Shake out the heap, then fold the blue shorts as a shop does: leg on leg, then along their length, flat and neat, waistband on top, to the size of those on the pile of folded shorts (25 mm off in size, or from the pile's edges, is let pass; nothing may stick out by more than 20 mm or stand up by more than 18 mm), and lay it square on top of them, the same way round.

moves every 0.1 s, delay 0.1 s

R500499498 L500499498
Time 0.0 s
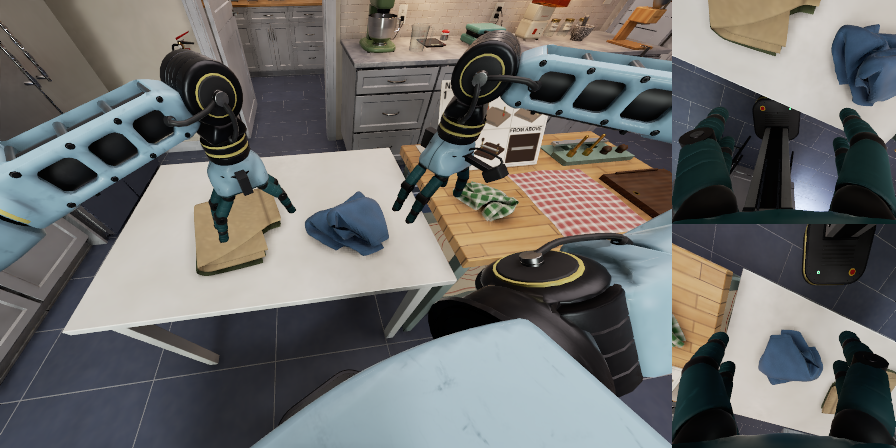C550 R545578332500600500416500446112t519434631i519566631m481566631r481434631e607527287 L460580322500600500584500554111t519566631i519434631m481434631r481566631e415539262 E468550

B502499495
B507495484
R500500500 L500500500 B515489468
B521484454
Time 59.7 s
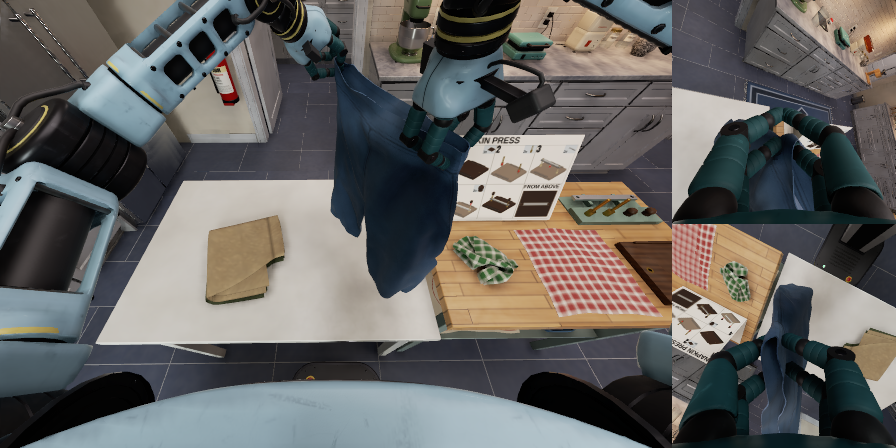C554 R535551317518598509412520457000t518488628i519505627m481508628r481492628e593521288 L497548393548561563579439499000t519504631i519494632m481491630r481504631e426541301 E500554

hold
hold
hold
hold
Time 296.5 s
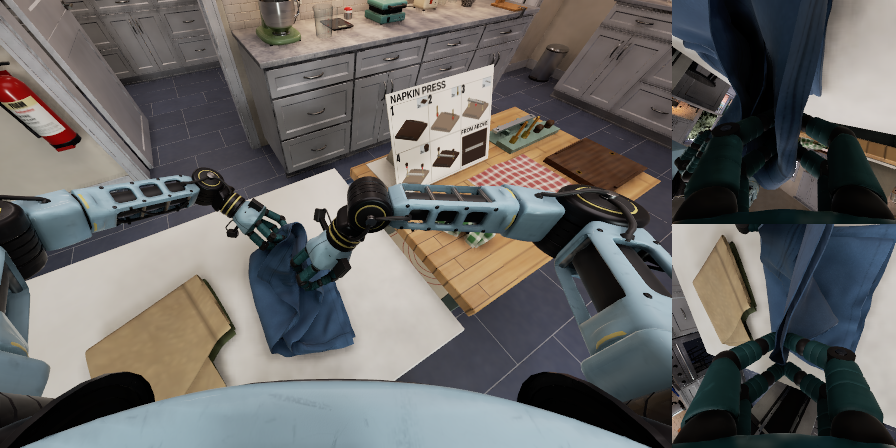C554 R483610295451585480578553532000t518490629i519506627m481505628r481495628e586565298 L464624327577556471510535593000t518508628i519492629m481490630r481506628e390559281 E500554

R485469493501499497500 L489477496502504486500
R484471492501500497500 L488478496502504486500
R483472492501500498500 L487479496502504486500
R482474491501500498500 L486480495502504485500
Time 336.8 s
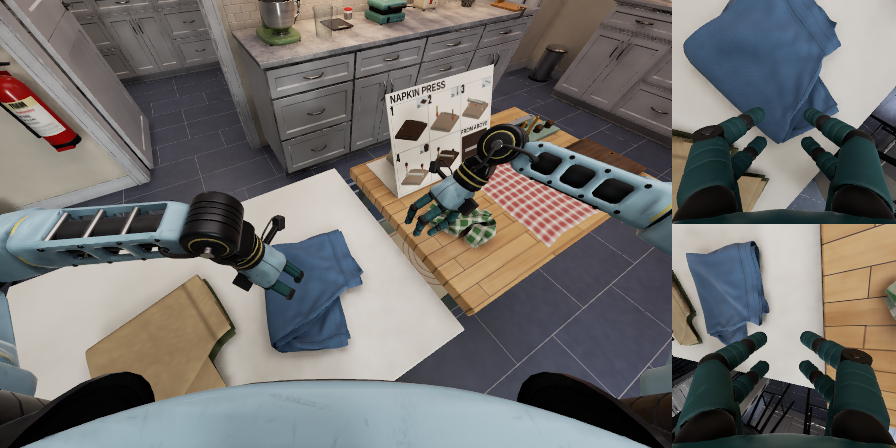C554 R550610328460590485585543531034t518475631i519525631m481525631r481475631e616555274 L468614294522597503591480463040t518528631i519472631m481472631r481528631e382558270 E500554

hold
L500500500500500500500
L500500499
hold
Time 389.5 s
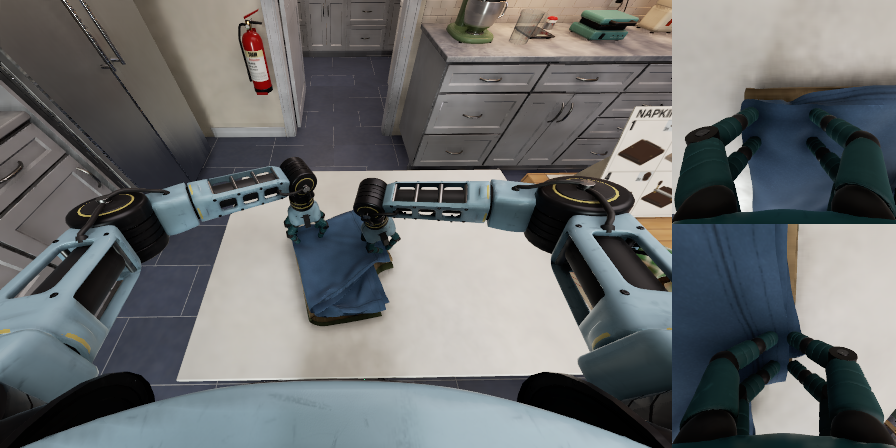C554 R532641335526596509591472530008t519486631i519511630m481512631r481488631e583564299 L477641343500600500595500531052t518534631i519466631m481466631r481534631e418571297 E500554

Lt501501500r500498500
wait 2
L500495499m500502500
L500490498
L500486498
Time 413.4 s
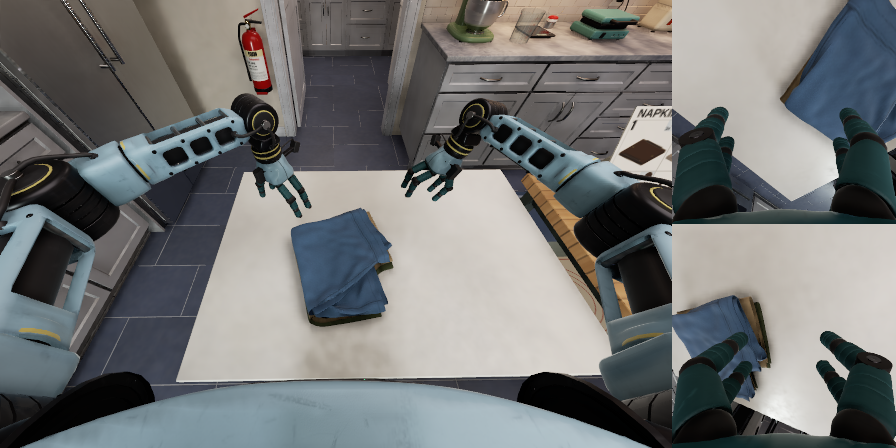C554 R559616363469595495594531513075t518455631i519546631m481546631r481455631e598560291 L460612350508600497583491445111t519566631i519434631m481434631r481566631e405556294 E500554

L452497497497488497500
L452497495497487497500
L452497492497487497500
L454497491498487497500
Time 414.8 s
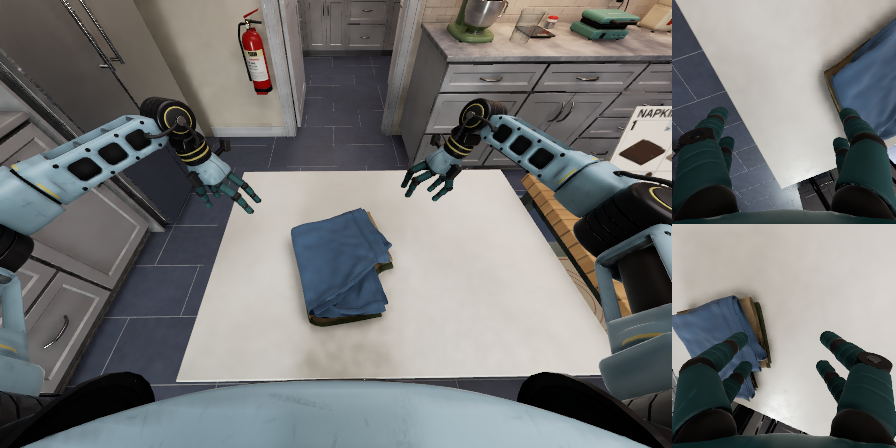C554 R559616363469595495594531513075t518455631i519546631m481546631r481455631e598560292 L431610346517598495594483471111t519566631i519434631m481434631r481566631e389556280 E500554

hold
hold
hold
L505500498500502500500t500498500i500501500m500501500r500498500
L509501498500503500500t500494502i500508503m500508503r500491503
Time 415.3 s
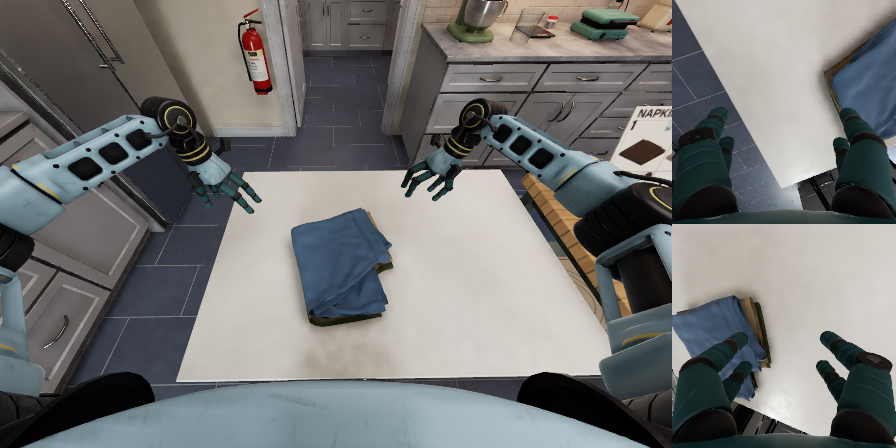C554 R559616363469595495594531513075t518455631i519546631m481546631r481455631e598560292 L432610346517598495594483471111t519566631i519434631m481434631r481566631e389556280 E500554

L515502498501505501500t500496500i500505500m500505500r500495500
L519503498501506502500t500496500m500504500r500496500
L521504498501507502500t500497499i500502499m500502499r500498499
L521504497501507502500t500491499i500508499m500508499r500491499
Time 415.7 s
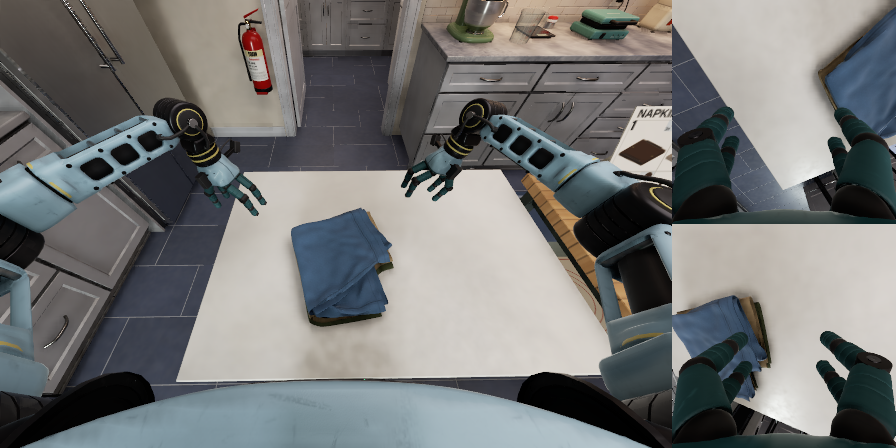C554 R559616363469595495594531513075t518455631i519546631m481546631r481455631e598560292 L438611346514599494592484465103t519560631i519440631m481440632r481559631e391557282 E500554

L521505497501507501500t500496500i500509500m500509500r500496500
L521505497502507501500t500492500i500508500m500508500r500491500
L520506497502507501500t500495500r500495500
L520506497502507502500t500490500i500509500m500509500r500490500
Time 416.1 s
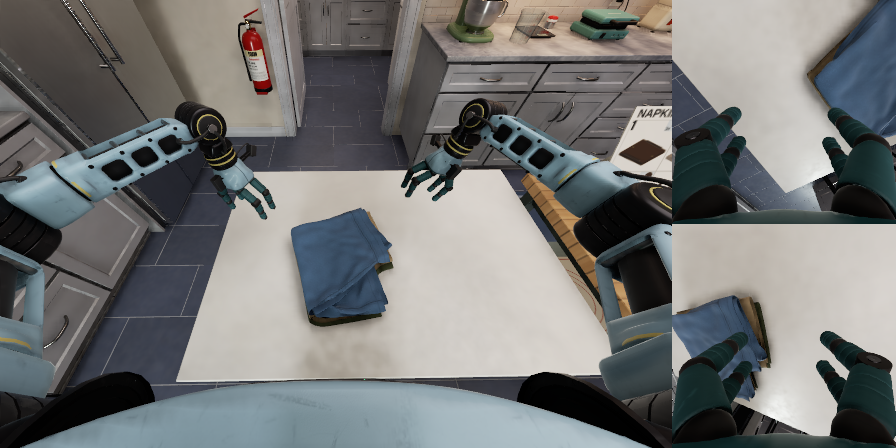C554 R559616363469595495594531513075t518455631i519546631m481546631r481455631e598560291 L445613345512599495589487457086t519551631i519449631m481449631r481551631e394558285 E500554

L520506497501507502500t500494501i500511501m500510501r500491501
L520506497501507501500t500487500i500523499m500522499r500479499
L520506498501507501500t500496499i500503499m500503499r500496499
L519507498502507501500t500493499i500503499m500503499r500497499
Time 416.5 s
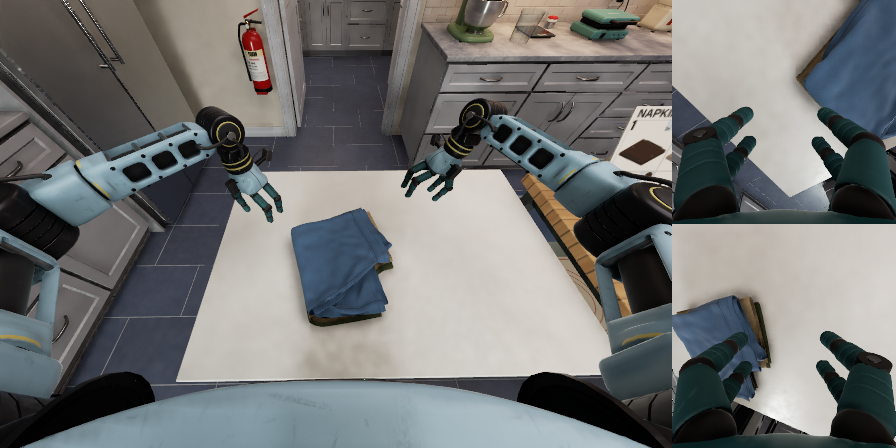C554 R559616363469595495594531513075t518455631i519546631m481546631r481455631e598560291 L452616345510599495585489449058t519539631i519465631m481464632r481536631e397559288 E500554

L519507497502507502500t500499500i500502500m500502500r500499500
L519508496501508502500t500494500i500513499m500512499r500488499
L519508496501508502500i500504500m500504500r500495500
L519508496501508501500t500495500i500505500m500505500r500495500
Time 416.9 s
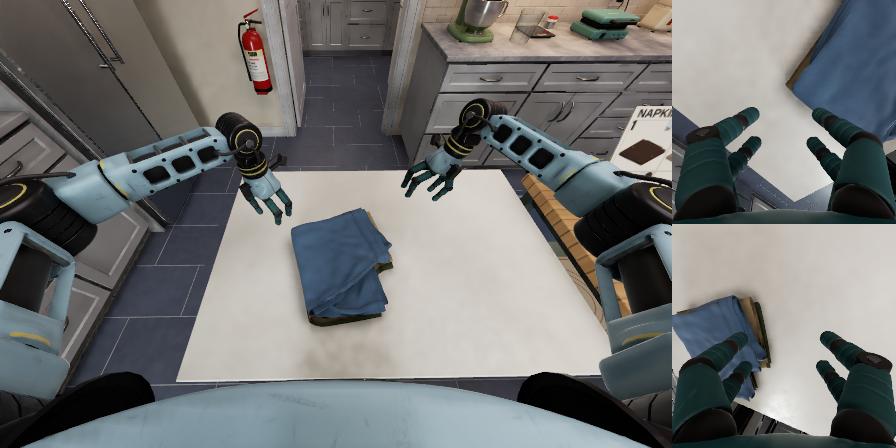C554 R559616363469595495594531513075t518455631i519546631m481546631r481455631e598560291 L458619344507600496580492441048t519535631i519470631m481469631r481531631e402560291 E500554

L520508496502507501500t500495500m500503500r500497500
L520509496502507501500t500495500i500505500m500505500r500495500
L521510496502508502500t500495500m500505500r500495500
L521511495501508502500t500495500i500505500m500505500r500495500
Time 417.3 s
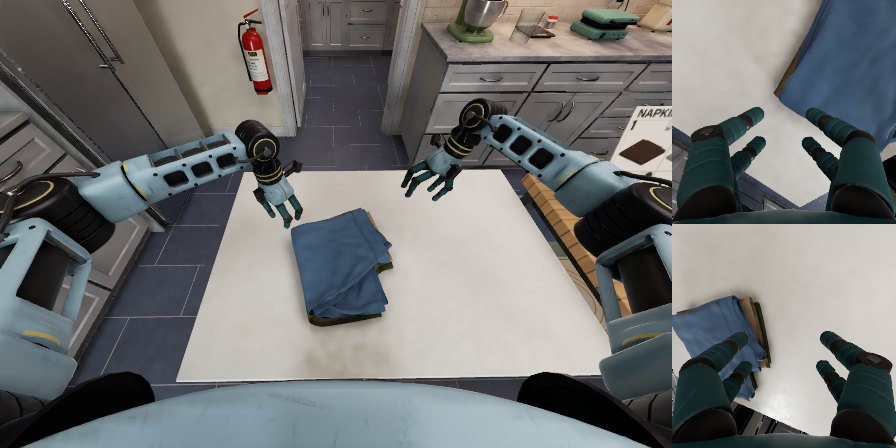C554 R559616363469595495594531513075t518455631i519546631m481546631r481455631e598560291 L465622343505600497575495434039t519529631i519473631m481473631r481527631e406561294 E500554

L520511496501508502500t500495500i500505500m500505500r500495500
L519511496501507501500t500495500i500505500m500505500r500495500
L517512496502507501500t500495500i500505500m500505500r500495500
L515513496502508501500t500495500i500505500m500505500r500496500
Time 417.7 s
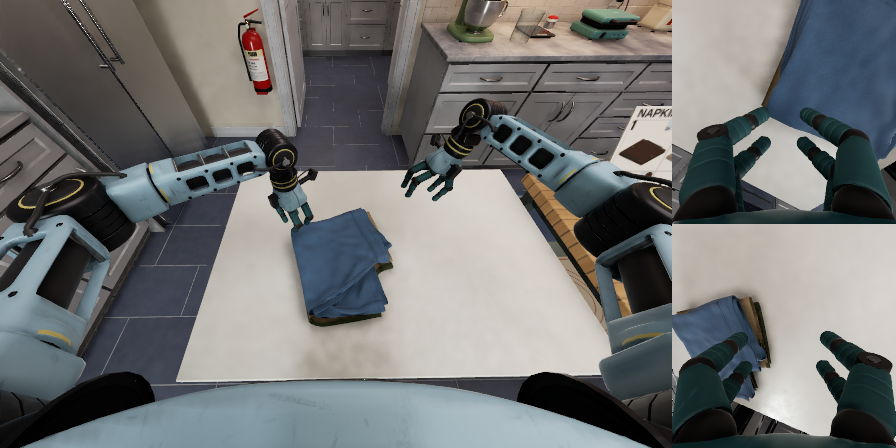C554 R559616363469595495594531513075t518455631i519546631m481546631r481455631e598560291 L472626342502600498568497427027t519523631i519479631m481478631r481521631e411563296 E500554

L512514496502508502500t500495500i500505500m500505500r500496500
L509514497501507502500t500495500i500505500m500505500r500496500
L506516497501505501500t500497499i500505499m500505499r500496499
L503517498t500492497i500513495m500513495r500487496
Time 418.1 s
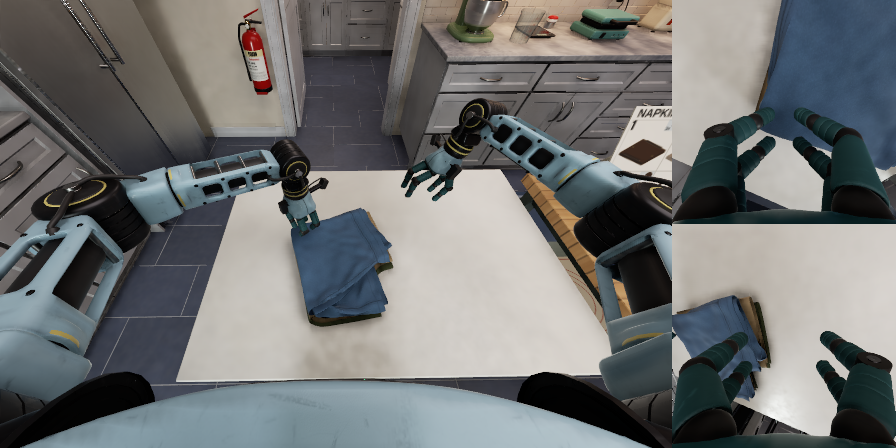C554 R559616363469595495594531513075t518455631i519546631m481546631r481455631e598560291 L476631342500600499562499422016t519517631i519484631m481484631r481517631e415565297 E500554

L501516498t500498499i500503499m500503499r500497499
L500514499t500495499i500507498m500507498r500493498
L500509499t500502501i500498501m500498501r500502501
Lt500498500i500504499m500504499r500495499
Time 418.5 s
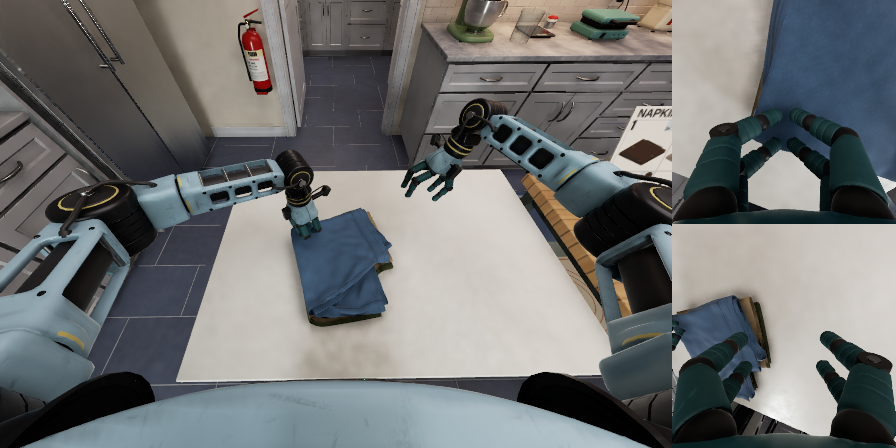C554 R559616363469595495594531513075t518455631i519546631m481546631r481455631e598560291 L476637342500600499561499421004t519512629i519491629m481491629r481510629e416567297 E500554

Lt500503501i500494502m500494502r500505502
Lt500502501r500505502
Li500494502m500494502
Lt500501501
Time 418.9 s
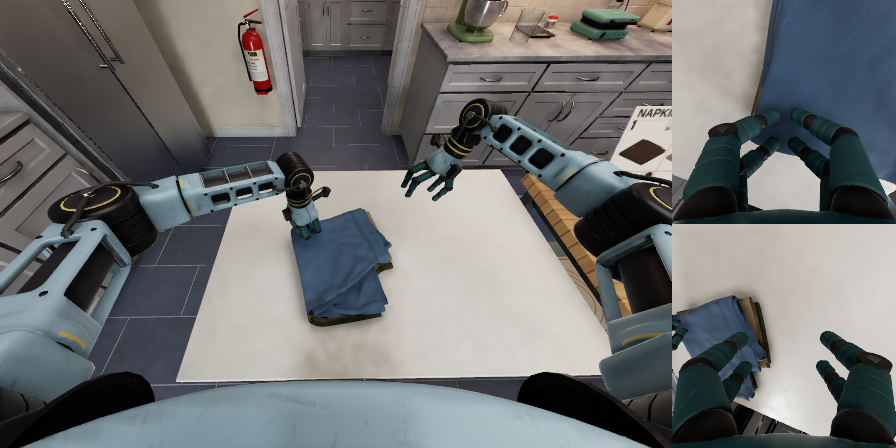C554 R559616363469595495594531513075t518455631i519546631m481546631r481455631e598560291 L476637342500600499561500421012t519515631i519486630m481486631r481514631e416567297 E500554

L499502499
L499504499
L499506499
L499507499501500500500
L498507500
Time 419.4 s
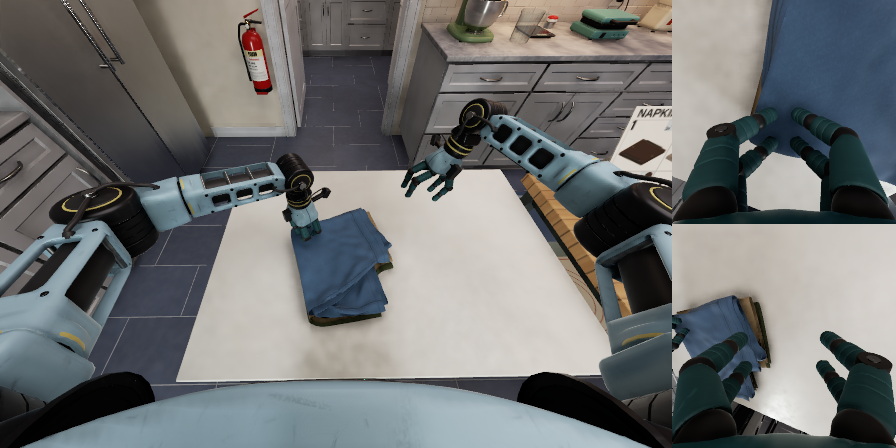C554 R559616363469595495594531513075t518455631i519546631m481546631r481455631e598560291 L476638342500600499561500421013t519515631i519486631m481485631r481515631e416568297 E500554

L498507500
hold
hold
Lm500499501
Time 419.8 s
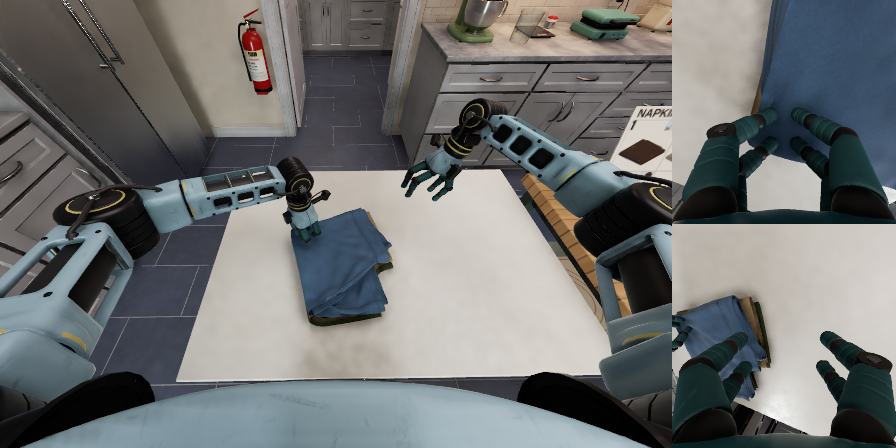C554 R559616363469595495594531513075t518455631i519546631m481546631r481455631e598560292 L476640342500600500561500421013t519515631i519486631m481486631r481515631e416569297 E500554

Li500499501
hold
L499501499
L499504499
L499506499m500498501r500501501
L499506499i500498501
L499506499
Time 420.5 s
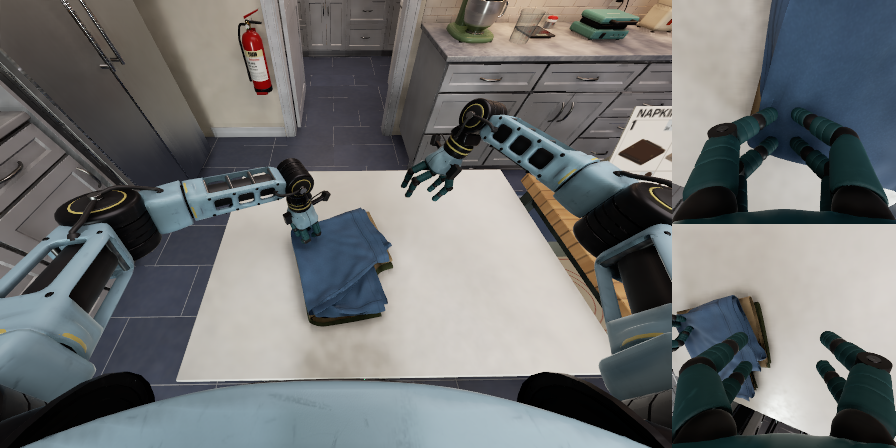C554 R559616363469595495594531513075t518455631i519546631m481546631r481455631e598560292 L476641342500600500561500421013t519515631i519486631m481486631r481514631e416569297 E500554

L499507499i500498500
L499507499
L499508499
Lm500497501
Lr500502501
L499508499
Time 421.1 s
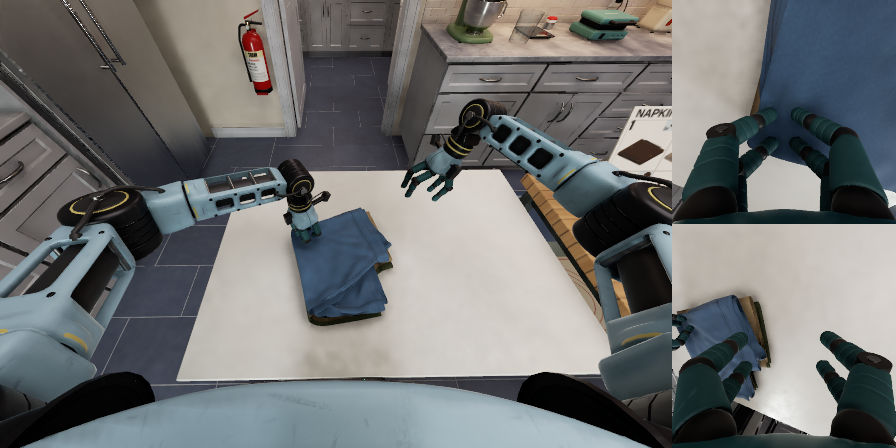C554 R559616363469595496594531513075t518455631i519546631m481546631r481455631e598561293 L476642343500600500561501421013t519515631i519485631m481485631r481514631e416569298 E500554

hold
Lt500501500
L499508499r500503501
hold
Li500498501m500497502
L499509499
Lt500501501
L499508499m500496502r500503502
Lr500504502
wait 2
Li500499501
hold
L499500500500500500500t500503501i500498501m500495503r500505502
L499498500r500506502
L499495499500499499500t500505500i500495500m500492502r500508501
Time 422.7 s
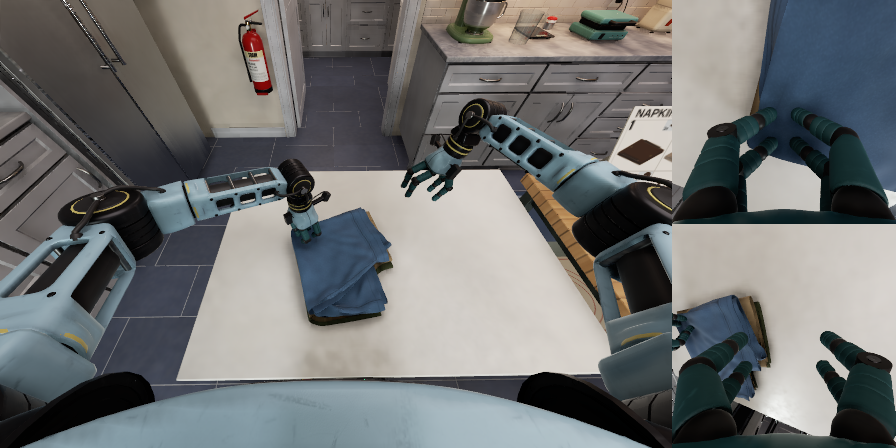C554 R559616363469595495594531513075t518455631i519546631m481546631r481455631e598561292 L476641343499600500561501421014t519516631i519485632m481485631r481515631e417569298 E500554

L499487498i500494500m500491502r500508501
L499479498t500508500i500491500m500487501r500510500
L500473500t500510500i500489500m500485500r500511500
L503471501500500499500t500506500i500494500m500493499r500505499
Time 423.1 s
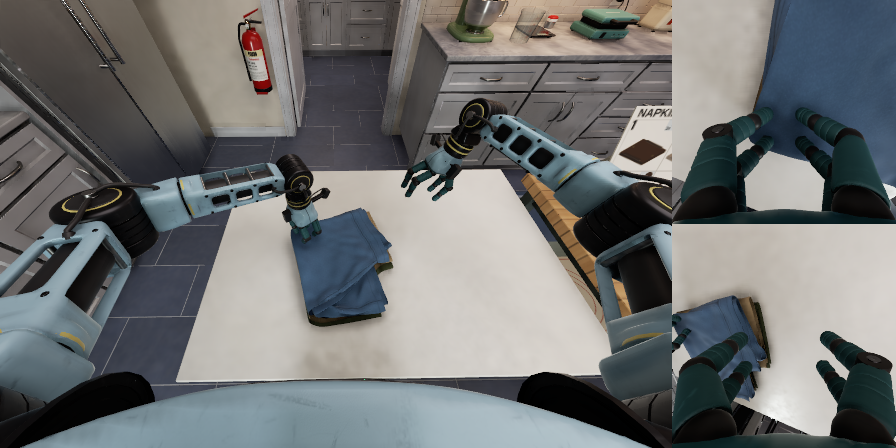C554 R559616363469595495594531513075t518455631i519546631m481546631r481455631e598560291 L476636342500600500562500421028t519522631i519478632m481476633r481524632e415566297 E500554

L506471503t500508499i500491499m500493498r500507499
L510471505t500505500m500497499
L513472506t500511500i500488500m500491499r500510500
L515474507t500506500i500493500m500495500r500506500
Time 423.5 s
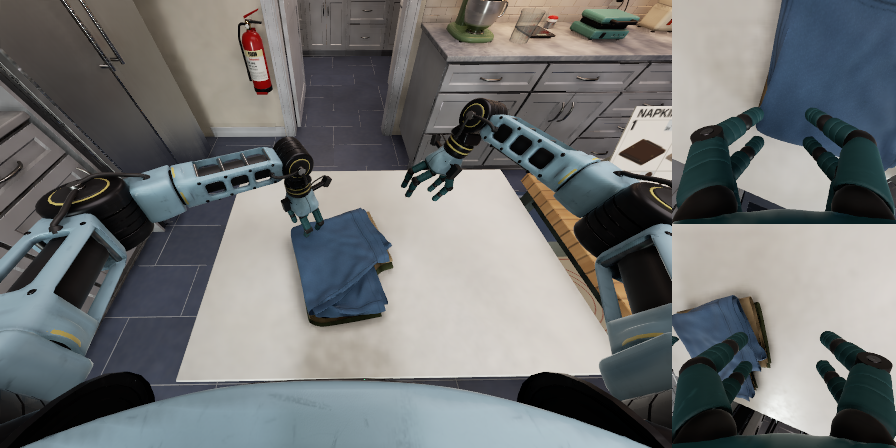C554 R559616363469595495594531513075t518455631i519546631m481546631r481455631e598560291 L478627343501600500562500422044t519531631i519470631m481468631r481531631e416563298 E500554

L514478507t500510500i500490500m500490500r500510500
L511483505m500493500
L507489503
L502495501
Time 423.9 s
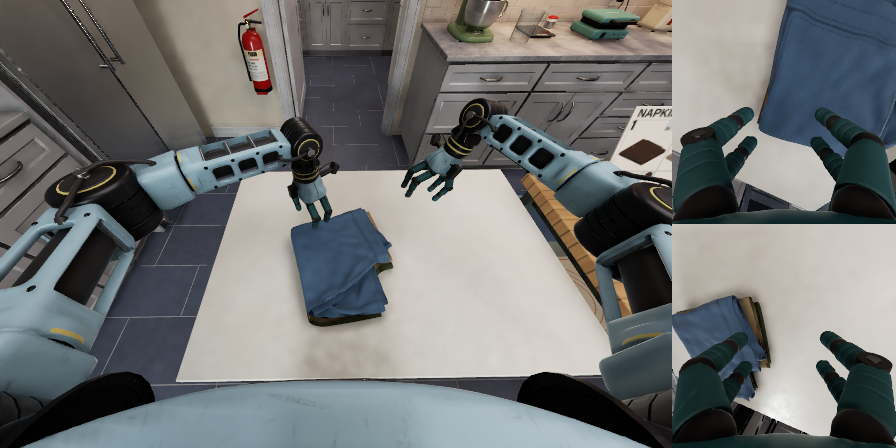C554 R559616363469595495594531513075t518455631i519546631m481546631r481455631e598560291 L483619346501600500562499422067t519542631i519459631m481459631r481541631e421560300 E500554

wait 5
L499500499
hold
hold
L492498500500499500500t500503500i500497500m500497500r500503500
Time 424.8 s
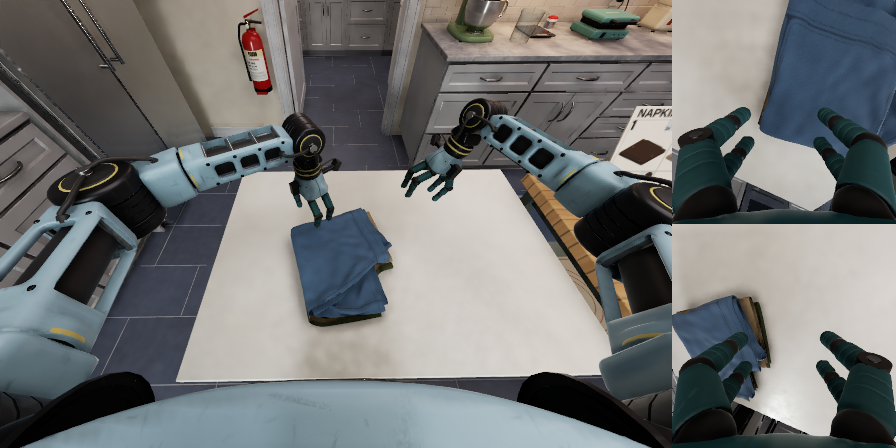C554 R559616363469595495594531513075t518455631i519546631m481546631r481455631e598560291 L483619346501600500562500422069t519543631i519457631m481458631r481543631e421560300 E500554

L485495501500498500500t500506500i500494500m500494500r500506500
L476492502500497500500t500507500i500493500m500493500r500507500
L469490503500496500500i500494500m500494500
L466489504500496501500t500507500i500492500m500492500r500507500
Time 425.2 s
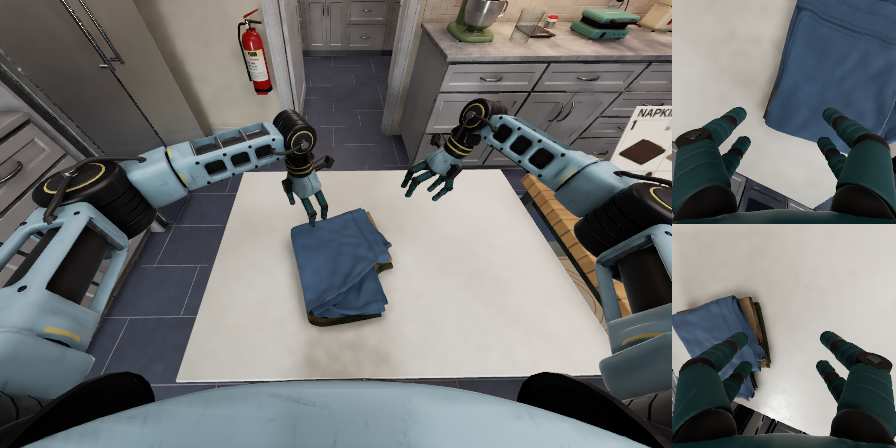C554 R559616363469595495594531513075t518455631i519546631m481546631r481455631e598560291 L477616347501600500564500423082t519550631i519451631m481451631r481549631e416559299 E500554

L466489504500496501500r500506500
L470491504500497501500t500506500i500493500m500493500r500507500
L476493503500497500500
L485495501
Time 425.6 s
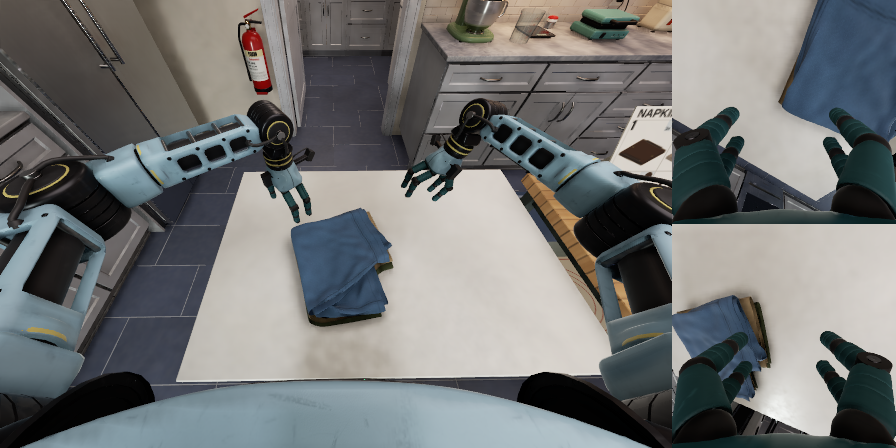C554 R559616363469595495594531513075t518455631i519546631m481546631r481455631e598560291 L466613349500600500567500426096t519557631i519444631m481444631r481556631e410557296 E500554

Li500499500
hold
hold
L494499499500497500500t500501500i500499500m500499500r500501500
L487499498499494499500t500502500i500498500m500498500r500502500
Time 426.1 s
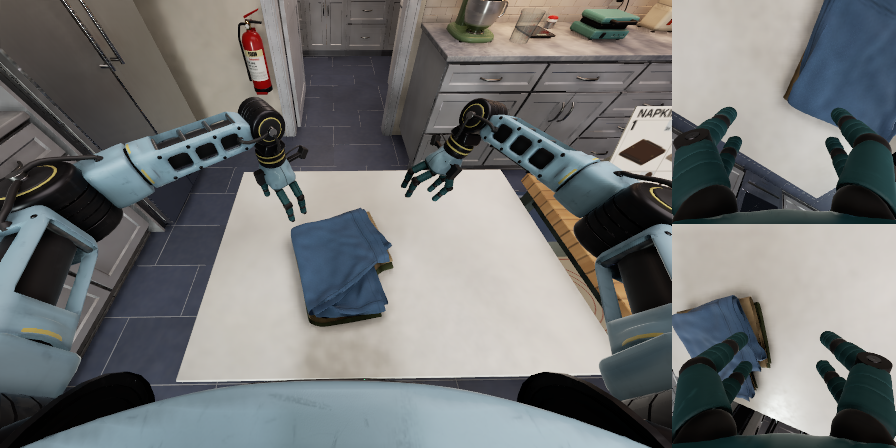C554 R559616363469595495594531513075t518455631i519546631m481546631r481455631e598560291 L464613349500600500568500427098t519557631i519443631m481442631r481557631e408557296 E500554

L478498497498491498500t500502500
L473498496498489497500t500503500i500497500m500497500r500503500
L469497496498487496500i500498500m500498500
L468497497498486496500t500502500i500497500m500497500r500503500
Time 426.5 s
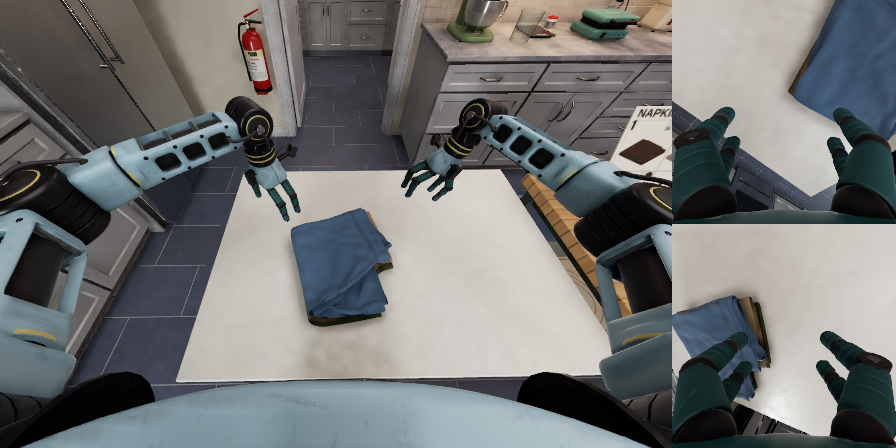C554 R559616363469595495594531513075t518455631i519546631m481546631r481455631e598560291 L457612348503600498576497435104t519561631i519440631m481440631r481560631e402557292 E500554

L468497497497486496500
L469497497497486496500t500502500i500498500m500498500r500503500
L469497497497486496500t500502500
L469497496497486496500t500503500i500498500m500498500r500502500
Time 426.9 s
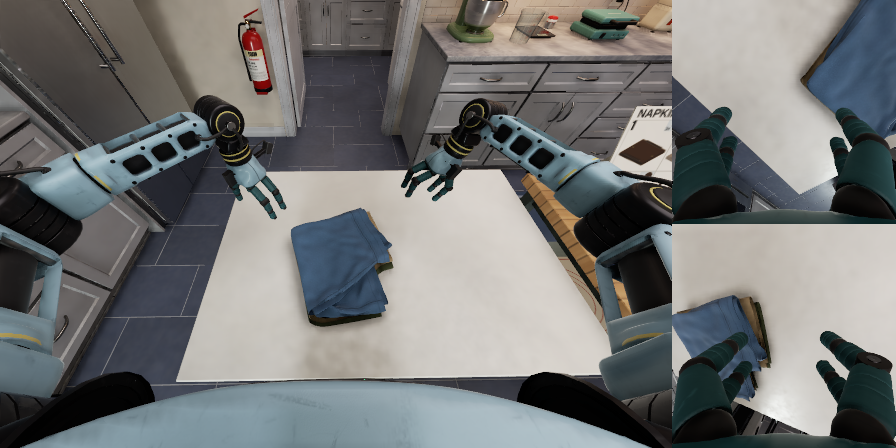C554 R559616363469595495594531513075t518455631i519546631m481546631r481455631e598560291 L446611348509600496586491449109t519563631i519437631m481437631r481563631e395557287 E500554

L468497496497486497500i500498500m500498500
L469497496498486497500t500502500i500498500m500498500r500502500
L473498497498488497500
L479498498498490497500
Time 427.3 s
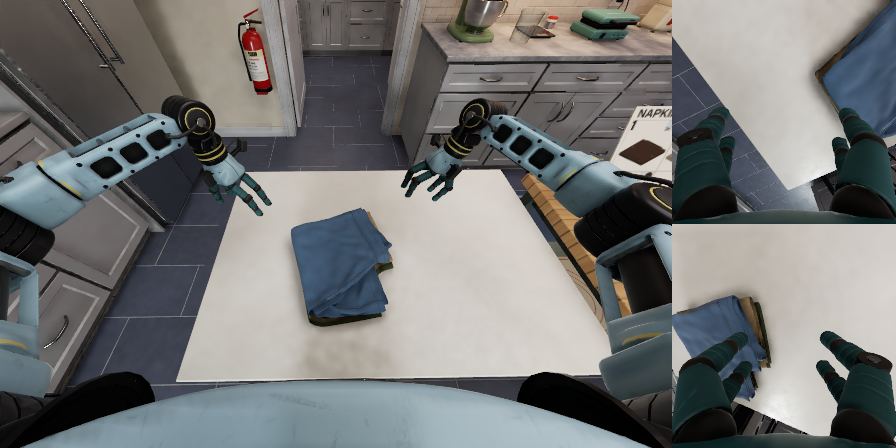C554 R559616363469595495594531513075t518455631i519546631m481546631r481455631e598560291 L436610347514599495592485465111t519566631i519435631m481434631r481566631e390557281 E500554

L488499498
hold
hold
L500499499
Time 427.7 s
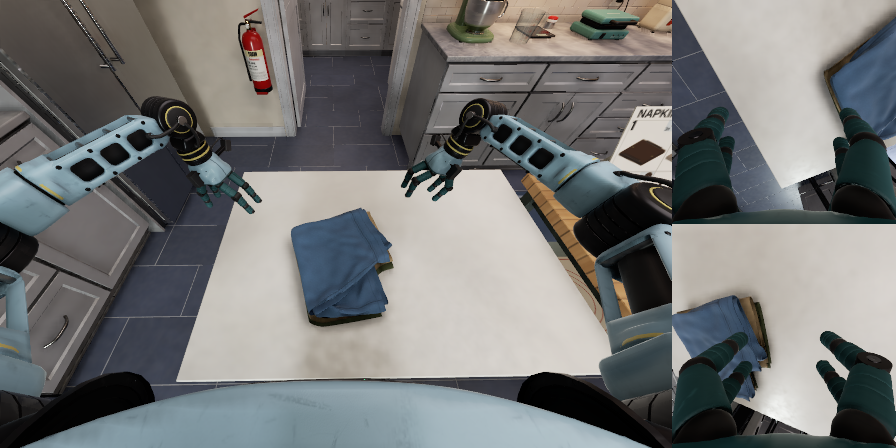C554 R559616363469595495594531513075t518455631i519546631m481546631r481455631e598560292 L431610346517598495594483471111t519566631i519434631m481434631r481566631e389557280 E500554

hold
hold
hold
hold
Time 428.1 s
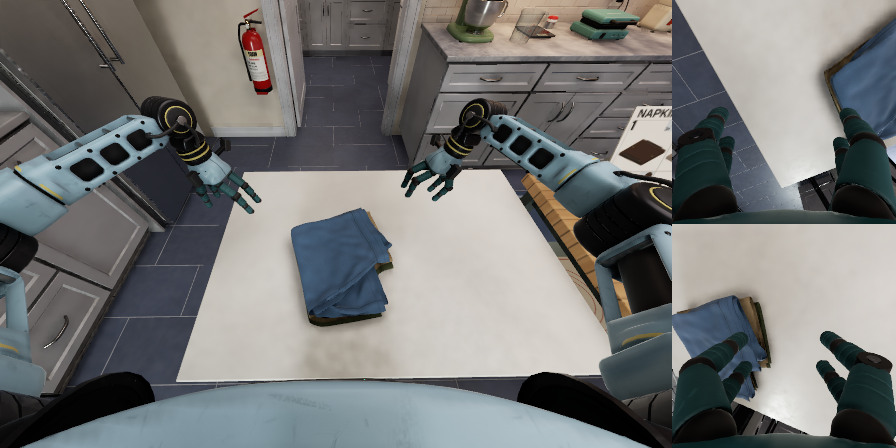C554 R559616363469595495594531513075t518455631i519546631m481546631r481455631e598560292 L431610346516599495594483471111t519566631i519434631m481434631r481566631e389557280 E500554

hold
hold
hold
hold
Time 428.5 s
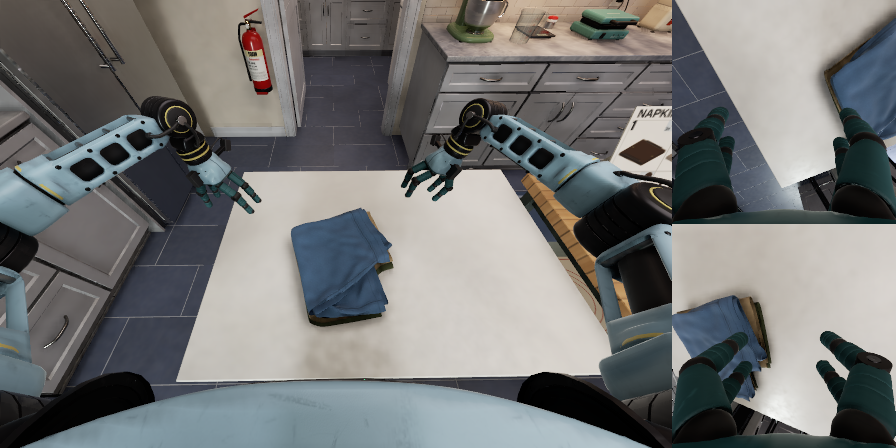C554 R559616363469595495594531513075t518455631i519546631m481546631r481455631e598560292 L431610346516599495594483471111t519566631i519434631m481434631r481566631e389557280 E500554

done
